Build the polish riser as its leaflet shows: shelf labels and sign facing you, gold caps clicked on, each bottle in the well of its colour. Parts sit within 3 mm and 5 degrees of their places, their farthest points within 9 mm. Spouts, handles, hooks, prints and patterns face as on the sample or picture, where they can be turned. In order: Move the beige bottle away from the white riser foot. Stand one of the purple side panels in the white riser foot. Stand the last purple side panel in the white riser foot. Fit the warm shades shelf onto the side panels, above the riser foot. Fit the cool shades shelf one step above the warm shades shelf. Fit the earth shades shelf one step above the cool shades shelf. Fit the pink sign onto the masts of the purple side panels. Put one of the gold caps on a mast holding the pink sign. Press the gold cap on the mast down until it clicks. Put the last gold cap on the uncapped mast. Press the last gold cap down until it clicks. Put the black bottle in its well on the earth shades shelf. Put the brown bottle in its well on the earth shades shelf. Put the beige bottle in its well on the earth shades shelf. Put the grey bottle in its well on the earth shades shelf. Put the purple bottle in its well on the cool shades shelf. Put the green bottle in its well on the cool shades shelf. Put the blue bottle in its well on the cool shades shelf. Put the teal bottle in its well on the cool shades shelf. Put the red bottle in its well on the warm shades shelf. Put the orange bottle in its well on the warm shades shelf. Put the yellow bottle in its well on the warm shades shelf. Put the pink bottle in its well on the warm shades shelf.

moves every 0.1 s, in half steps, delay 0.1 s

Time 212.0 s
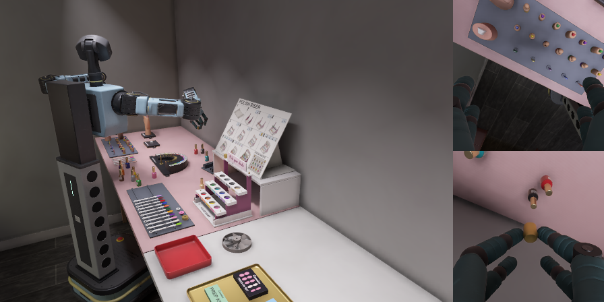C519 R462625719521592532417500555013t517488633i519517634m481522631r481479631e459583628 L298612768500600500582500443112t519566631i519434631m481434631r481566631e239563720

R551430343498548500500
R556444338498548500500
R560456334498546502500
R563462332498546502500
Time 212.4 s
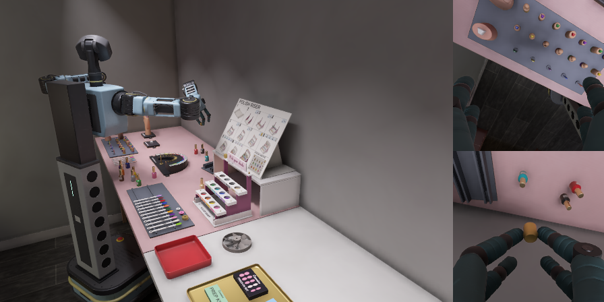C519 R470614694529592526434500575013t517488633i519517634m481522631r481479631e461577608 L299612768500600500582500443112t519566631i519434631m481434631r481566631e239563720

R565468333498546502500
R565470333498546500500
R565472333498546500500
R563472332498546500500
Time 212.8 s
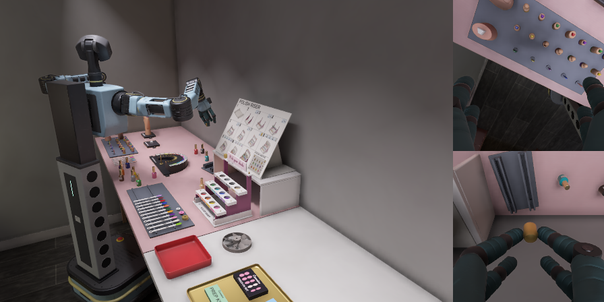C519 R481609668534592518455499589013t517488633i519517634m481522631r481479631e454573586 L299612768500600500582500443112t519566631i519434631m481434631r481566631e239564720

R563472332498546502500e429484403
R563472330498546502500e428492415
R561472330498544500500
R561474330498546500500
